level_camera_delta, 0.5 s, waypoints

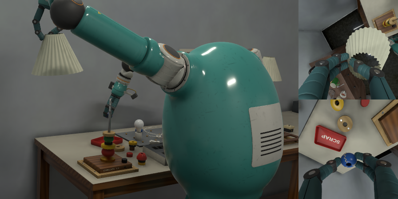R -144 438 1844, -34 94 3, -12 -1 -99, 29, tips 0 -24 145, 12 22 146, -12 22 146. L -336 99 1445, -21 98 -2, 97 22 9, 0, tips 0 9 145, 12 -6 147, -12 -6 146. Base. Camera 601, 1 19 98, 100 -7 0

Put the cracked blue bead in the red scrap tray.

R492580566500519500485t500508497i500494498m500494498 L500500500t500493497i500506498m500505498 B500500500
